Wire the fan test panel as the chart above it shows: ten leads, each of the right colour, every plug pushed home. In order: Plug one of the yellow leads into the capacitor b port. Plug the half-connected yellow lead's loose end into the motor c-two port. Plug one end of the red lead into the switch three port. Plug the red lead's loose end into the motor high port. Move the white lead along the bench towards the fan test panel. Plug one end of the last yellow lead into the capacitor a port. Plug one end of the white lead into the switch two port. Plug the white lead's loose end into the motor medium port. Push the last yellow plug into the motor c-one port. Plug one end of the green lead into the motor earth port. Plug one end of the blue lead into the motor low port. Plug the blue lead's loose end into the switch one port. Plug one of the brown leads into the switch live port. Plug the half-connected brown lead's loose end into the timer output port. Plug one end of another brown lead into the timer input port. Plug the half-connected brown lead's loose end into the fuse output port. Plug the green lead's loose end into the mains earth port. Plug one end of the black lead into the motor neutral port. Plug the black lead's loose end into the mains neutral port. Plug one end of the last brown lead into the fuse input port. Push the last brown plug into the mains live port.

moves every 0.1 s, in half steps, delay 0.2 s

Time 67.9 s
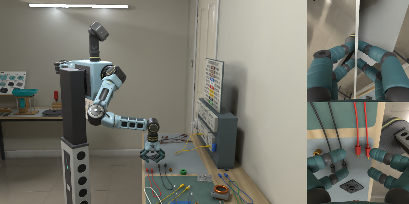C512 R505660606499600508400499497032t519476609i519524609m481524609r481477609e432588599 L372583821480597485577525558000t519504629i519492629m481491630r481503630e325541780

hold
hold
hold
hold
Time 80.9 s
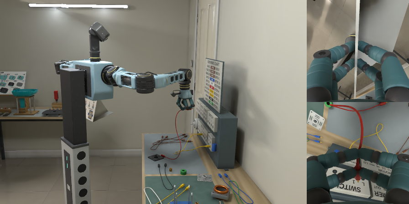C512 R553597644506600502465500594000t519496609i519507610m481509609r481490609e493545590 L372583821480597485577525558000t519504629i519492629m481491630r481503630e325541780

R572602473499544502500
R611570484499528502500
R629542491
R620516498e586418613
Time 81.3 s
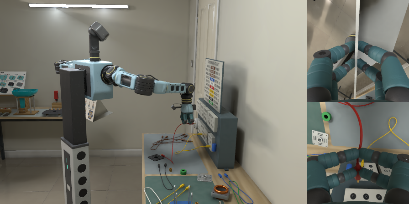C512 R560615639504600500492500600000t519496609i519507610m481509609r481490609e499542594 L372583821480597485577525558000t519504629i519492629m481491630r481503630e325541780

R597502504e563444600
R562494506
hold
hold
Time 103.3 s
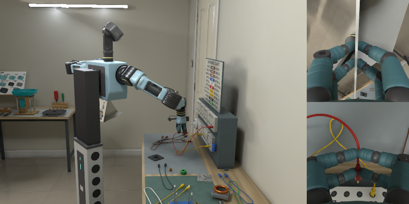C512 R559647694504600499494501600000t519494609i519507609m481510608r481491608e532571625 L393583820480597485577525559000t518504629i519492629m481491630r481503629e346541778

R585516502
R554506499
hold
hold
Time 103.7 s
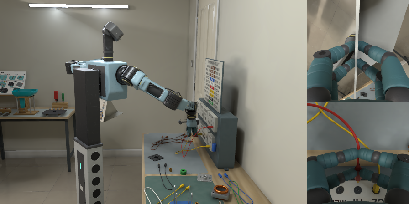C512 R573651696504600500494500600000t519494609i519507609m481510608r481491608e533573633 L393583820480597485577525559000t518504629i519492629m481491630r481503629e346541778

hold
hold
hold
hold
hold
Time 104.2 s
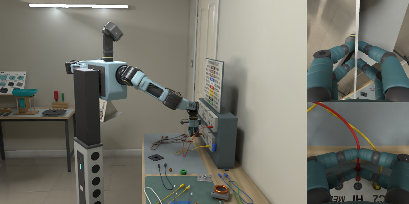C512 R575651696505600500494500600000t519494609i519507609m481510608r481491608e533573634 L393583820480597484577525559000t518504629i519492629m481491630r481503629e346541778

R504500495501500498500
R508500495501498496500
R510500495
R514500497
R513498499
R515498499
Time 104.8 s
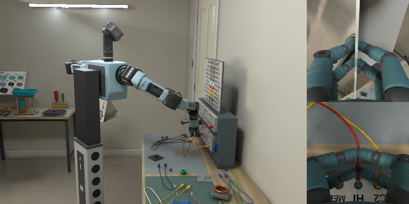C512 R576651695507600500494500600000t519495609i519507609m481510608r481491608e533573634 L393583820480597484577525559000t518504629i519492629m481491630r481503629e346541778

R515498499
R515500499
R516498497
R516498497
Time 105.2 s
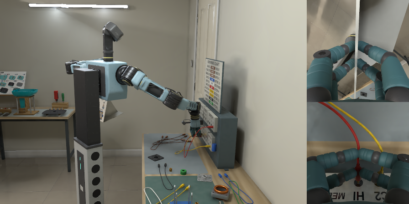C512 R579651696507600501493500600000t519495609i519507609m481510608r481491608e533573635 L393583820480597484577525559000t518504629i519492629m481491630r481503629e346541778

R518498498
R518500498
R520500499
R520500497
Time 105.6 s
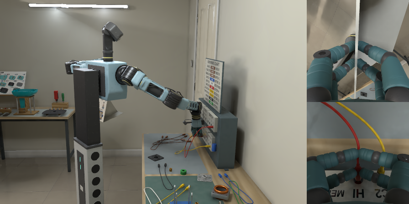C512 R580651696507600501493500600000t519495609i519507609m481510608r481491608e533573637 L392583820480597484577525559000t518504629i519492629m481491630r481503629e346541778

R518500498
hold
hold
hold
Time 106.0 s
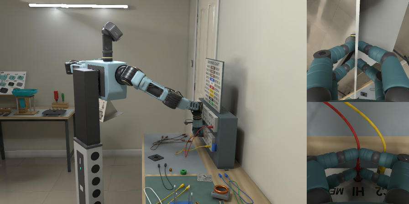C512 R582651696507600501493500600000t519495609i519507609m481510608r481491608e533573638 L392583820480597484577525559000t518504629i519492629m481491630r481503629e346541778

hold
R501500496t500505496i500491494m500493495r500507495
R495500496t500499498i500498497m500498498r500502498
R493500495t500492499i500506499m500504500r500496500
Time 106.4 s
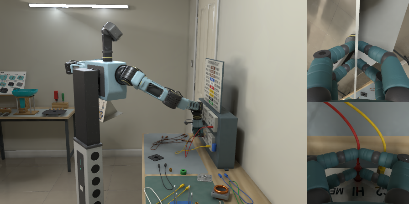C512 R582651696507600501493500600000t519495609i519507609m481510608r481491608e533573638 L392583820480597484577525559000t518504629i519492629m481491630r481503629e346541778

R495496496t500490500i500509500m500506501r500493501
R495484496t500490500i500510500m500507501r500493501
R487468495t500495501i500506501e506482483
R457456495t500499500i500502500m500502500r500498500
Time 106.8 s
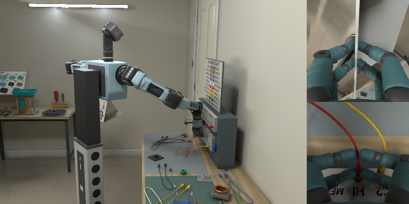C512 R582651696507600501493500600010t519486609i519513609m481514608r481486609e534573637 L393583820480597484577525559000t518504629i519492629m481491630r481503629e346541778

R420454492t500494500i500506500m500506500r500494500
R379462487500496500500t500493500i500507500m500507500r500493500
R355472478500490500500
R354482456499470502500
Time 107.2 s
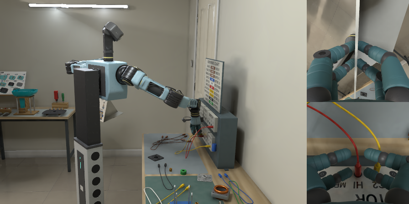C512 R575644696508600501494500600022t519481609i519519609m481519609r481481609e534569629 L393583820480597484577525559000t518504629i519492629m481491630r481503629e346540778

R365488433499446502500
R390490412499422504500
R410492398499408504500
R429492392499398504500
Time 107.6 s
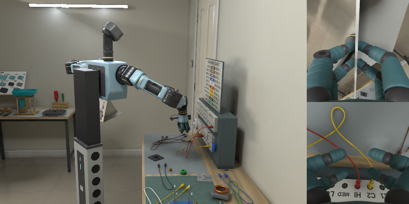C512 R553641689509600502476500597031t519476609i519523609m481524609r481477609e530565614 L393583820480597484577525559000t518504629i519492629m481491630r481503629e346540778

R443494389499394504500
R454494389499390502500
R461494392499390502500
R467494394499388502500
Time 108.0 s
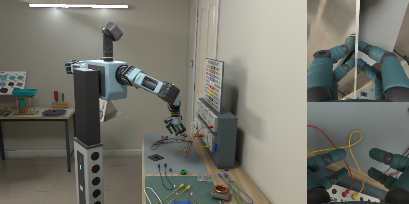C512 R541640673506600505429500570031t519476609i519523609m481524609r481476609e524553599 L393583819480597484577525559000t518504629i519492629m481491630r481503629e346540778

R473494396499388502500
R478494398499388502500
R480494399499388502500
R481496403501388503500e457438471
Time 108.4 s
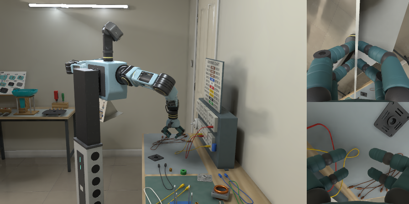C512 R536639656501600507401500516031t519476609i519523609m481524609r481476609e517540590 L393583820480597484577525559000t518504629i519492629m481491630r481503629e346540778

R482496406502388501500
R481500408500388500500
R480502411500386500500
R477504413500386500500
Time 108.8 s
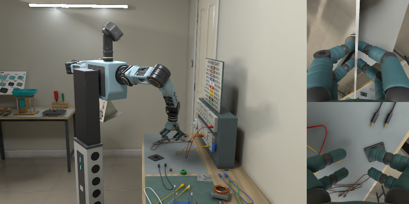C512 R533639641496600507410500456031t519476609i519523609m481524609r481476609e511530586 L393583820480597484577525559000t518504629i519492629m481491630r481503629e346541778

R476508416500386500500
R473516417500388500500
R472530421499392502500
R476556433499408502500
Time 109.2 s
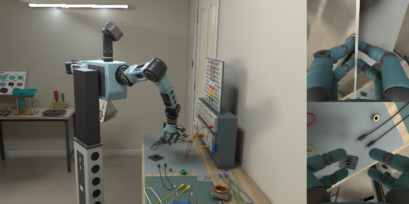C512 R530639627493600504453500412031t519476609i519523609m481524609r481476609e507524586 L393583819480597484577525559000t518504629i519492629m481491630r481503629e346541778

R481580448499430502500
R488586470500458500500
R493576485
R496550494
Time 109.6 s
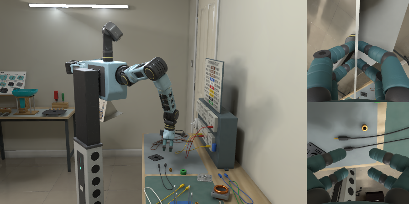C512 R526649617491600500500500400031t519476609i519523609m481524609r481476609e511528587 L393583819480597484577525559000t518504629i519492629m481491630r481503629e346541778

R497526497
hold
hold
hold
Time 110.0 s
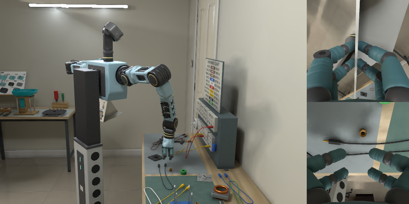C512 R525657616492600499505500400031t519476609i519523609m481524609r481476609e513533588 L393583819480597485577525559000t518504629i519492629m481491630r481503629e346541778

hold
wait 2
R502500501
hold
hold
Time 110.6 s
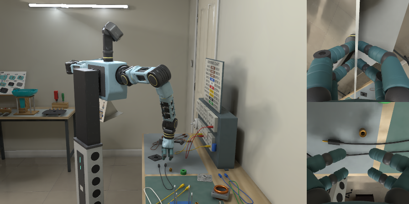C512 R525657616492600499505500400031t519476609i519523609m481524609r481476609e513533588 L393583819480597485577525559000t518504629i519492629m481491630r481503629e346541778

hold
hold
B494496500
B483490500
B471483500
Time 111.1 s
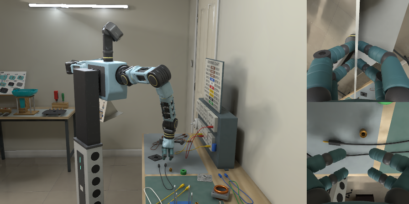C512 R526657616492600499505500400031t519476609i519523609m481524609r481476609e513533587 L393583819480597484577525559000t518504629i519492629m481491630r481503629e346541778

B461477500
B452472500
B447468500
B446467500
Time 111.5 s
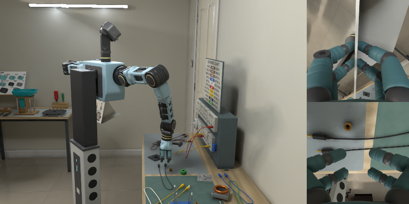C512 R520657602492600499505499400031t519476609i519523609m481524609r481476609e506533570 L387583806480597484577525559000t518504629i519492629m481491630r481503629e339541760

B448469500
B452472500
B459476500
B468481500
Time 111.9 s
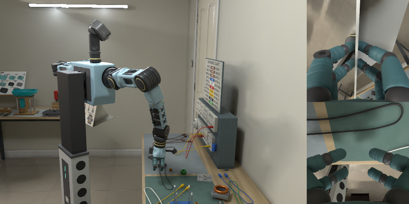C512 R510657577492600500505500400031t519476609i519523609m481524609r481476609e497534546 L378583780480597485577525559000t518504629i519492629m481491630r481503629e330541737

B480488500
hold
hold
hold
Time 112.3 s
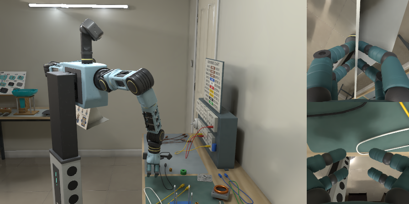C512 R505657564492600500505500400031t519476609i519523609m481524609r481476609e493534536 L372582766480597485577525559000t518504629i519492629m481491630r481503629e326541727

hold
hold
hold
hold
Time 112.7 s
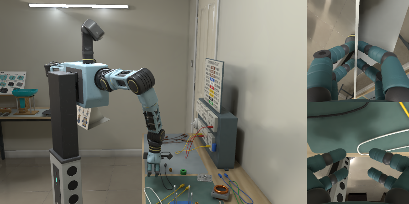C512 R506657566492600499505499400031t519476609i519523609m481524609r481476609e493533537 L373583769480597484577525559000t518504629i519492629m481491630r481503629e326541728

hold
hold
hold
hold
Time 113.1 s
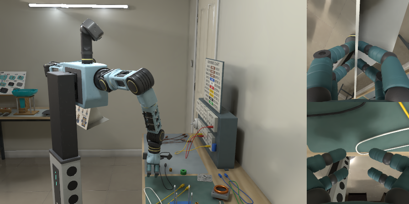C512 R505657565492600499505500400031t519476609i519523609m481524609r481476609e493533537 L373583768480597485577525559000t518504629i519492629m481491630r481503629e326541727

hold
R499502497t500501500i500499500m500499500r500501500
R499512497501500496500t500505500i500495500m500495500r500505500
R499524497500500494500
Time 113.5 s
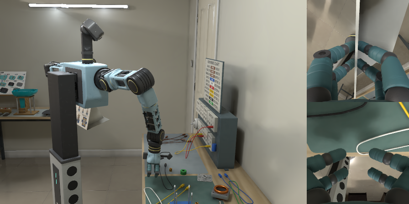C512 R506657565492600499505500400031t519476609i519523609m481524609r481476609e493534537 L373583768480597485577525559000t518504629i519492629m481491630r481503629e326541727

R498538499500500489500t500504500m500495500r500505500
R498550499501500485500t500502499i500497499m500497499r500503499
R498558499502500484500t500501500i500499500m500500501r500501500
R498562499502500484500m500499500
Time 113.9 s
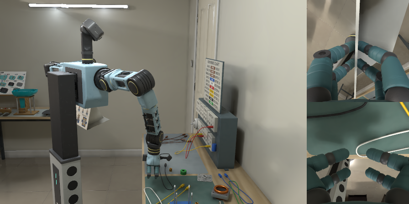C512 R506661565496600499505500400022t519481609i519519609m481519609r481481609e494537537 L373583769480597484577525559000t518504629i519492629m481491630r481503629e326541727

R498558499
R498550499
R498540499
R498528499501500498500
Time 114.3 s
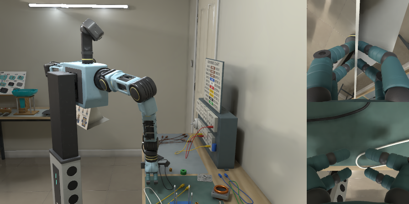C512 R506670565503600500505500400020t519482609i519518609m481518609r481482609e496545539 L373583768480597485577525559000t518504629i519492629m481491630r481503629e326541727

R498516499
Rt500505500i500495500m500495500r500505500
hold
Rt500505500i500495500
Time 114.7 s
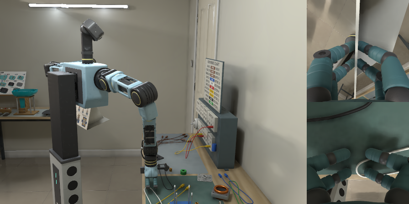C512 R505675566504600500505500400020t519482609i519518609m481518609r481482609e497548540 L373583768480597484577525559000t518504629i519492629m481491630r481503629e326541727

R501502498t500505500i500495500m500496500r500504500
Rt500505500i500495500m500496500r500504500
Rt500505500i500495500m500496501r500504501
Rt500505500i500495500m500496501r500504501
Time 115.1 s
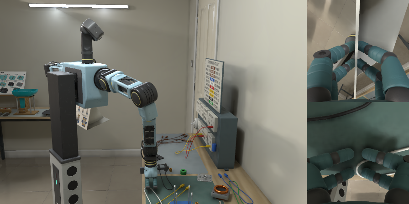C512 R505675566504600500505500400007t519489609i519512609m481512608r481488608e497548540 L373583769480597484577525559000t518504629i519492629m481491630r481503629e326541727

Rt500505500i500495500m500496501r500504501
Ri500496500m500496500r500504500
Rt500505500i500495500m500495501r500505501
Rt500506499i500494499m500495500
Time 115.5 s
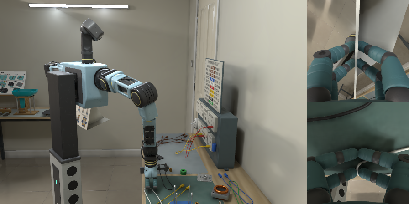C512 R505675566504600500505500400000t519494609i519507609m481507609r481492609e497548540 L373583769480597484577525559000t518504629i519492629m481491630r481503629e326541727

Rt500505499m500495500r500505500
Ri500493498m500494499r500506499
hold
Rt500505496i500494495m500495496r500505496
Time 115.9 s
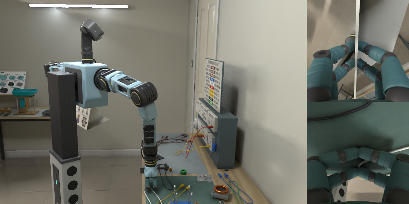C512 R505674566504600500505500400000t519496612i519507612m481506611r481494611e497548540 L372583769480597484577525559000t518504629i519492629m481491630r481503629e326541727

Rt500508494i500490492m500491493r500509493
Rt500509492i500487489m500489490r500511490
R500496500t500509492m500489491r500511491
R500486504
R502478511i500488490
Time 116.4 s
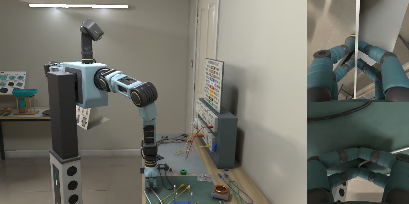C512 R505675566504600500505500400000t519496611i519506611m481505610r481494610e497548540 L373583769480597484577525559000t518504629i519492629m481491630r481503629e326541727

R502478518
R500484517
hold
hold
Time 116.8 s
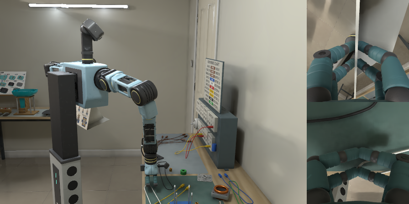C512 R506671568504600500505500400000t519497610i519507611m481505610r481494610e496546539 L373583768480597485577525559000t518504629i519492629m481491630r481503629e326541727

hold
R501500498
hold
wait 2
R499500508
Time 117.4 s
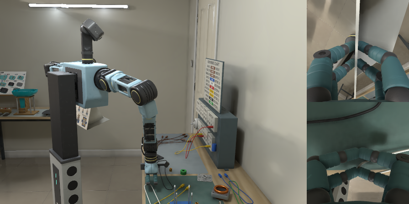C512 R506671569504600500505500400000t519497610i519507611m481505610r481494610e496546539 L373583768480597485577525559000t518504629i519492629m481491630r481503629e326541727

R501500520
R502500539
R503498555
R503498572501500498500
R502498580
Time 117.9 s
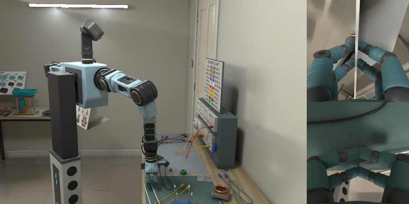C512 R506671572504600500505500400000t519497610i519507611m481505610r481494610e497548540 L373583768480597485577525559000t518504629i519492629m481491630r481503629e326541727

R502498586
R501498588
R499498589501500498500 Li500533475r500466472
R497498588
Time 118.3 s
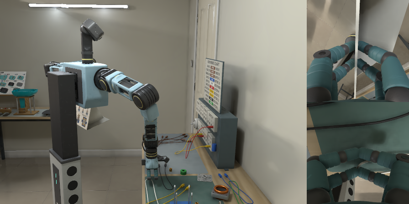C512 R507671585505600500505500400000t519497610i519507611m481505610r481494610e499553543 L373583769480597485577525559000t518504629i519492629m481491630r481503629e326541727

R497498588
R492500589
R491502588501500498500
R491504588
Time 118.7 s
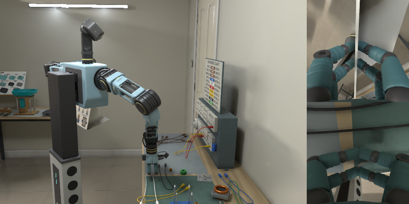C512 R506671599505600500505500400000t519497610i519507611m481505610r481494610e501561548 L373583769480597485577525559000t518504629i519492629m481491630r481503629e326541727

R491506582e516546549
R492508574
R495508560
R495506543
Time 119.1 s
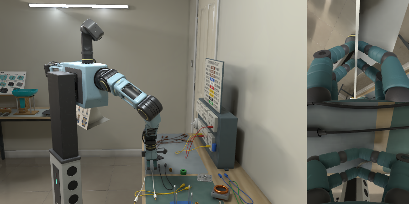C512 R505671613506600500505500400000t519497610i519507611m481505610r481494610e503569555 L373583769480597485577525559000t518504629i519492629m481491630r481503629e326541727

R497504525
hold
hold
hold
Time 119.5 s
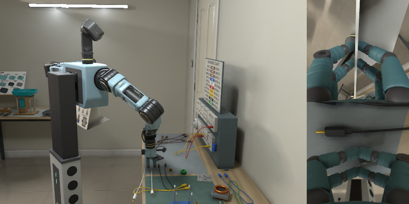C512 R504672620506600500505500400000t519497610i519507611m481505610r481494610e504572559 L373583769480597484577525559000t518504629i519492629m481491630r481503629e326541727

hold
hold
hold
hold
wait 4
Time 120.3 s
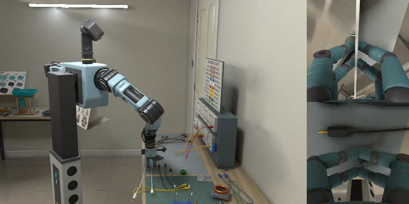C512 R504672621506600500505500400000t519497610i519507611m481505610r481494610e504572559 L373583769480597484577525559000t518504629i519492629m481491630r481503629e326541727

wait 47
R501490496
R502480494
R505464491
R509452486
R513436481
R515422476
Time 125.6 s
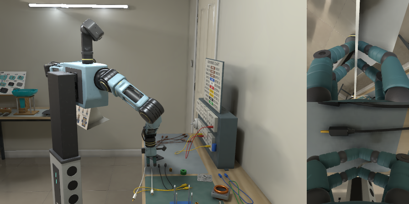C512 R505669620506600501505500400000t519497610i519507611m481505610r481494610e504569557 L373583769480597484577525559000t518504629i519492629m481491630r481503629e326541727

R518414468
R521412461
R524414453498500499500
R526416448
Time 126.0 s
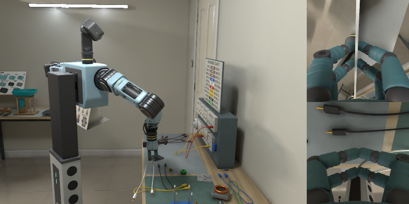C512 R507657617506600501505500400000t519497610i519507611m481505610r481494610e504560550 L373583769480597484577525559000t518504629i519492629m481491630r481503629e326541727

R526420441499500497500
R527422438
R529426434
R530428430501500498500
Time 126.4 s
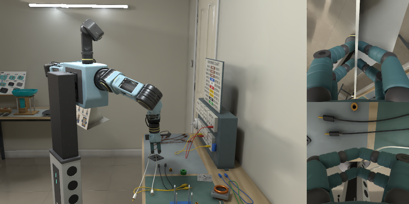C512 R512644609507600500505500400000t519497610i519507611m481505610r481494610e500547542 L373583769480597484577525559000t518504629i519492629m481491630r481503629e326541727

R529430428
R528432425
R529434423499500497500
R527438422
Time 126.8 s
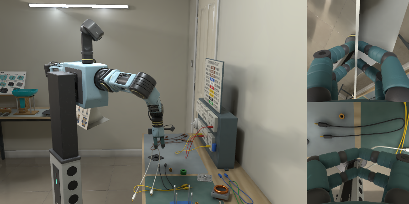C512 R516632598508600501505500400000t519497610i519507611m481505610r481494610e492533536 L373583769480597484577525559000t518504629i519492629m481491630r481503629e326541727

R526442418499500497500e431434479
R526444418501500496500e428440482
R526442418501500496500e426446485
R524438419500500496500
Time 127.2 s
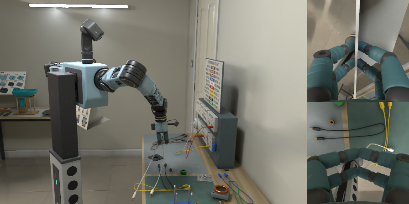C512 R521622586510600500505500400000t519497610i519507611m481505610r481494610e481522532 L373583769480597484577525559000t518504629i519492629m481491630r481503629e326541727

R523430427500500494500
R519422437500500494500
R517414455501500492500
R510408472499500491500
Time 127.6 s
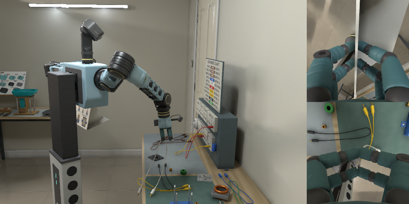C512 R525612573513599501505500400000t519497610i519507611m481505610r481494610e469514531 L373583768480597484577525559000t518504629i519492629m481491630r481503629e326541727

R507402492499500491500
R504402508501500492500
R501406522500500494500e462496499
R499412532500500494500e474502497
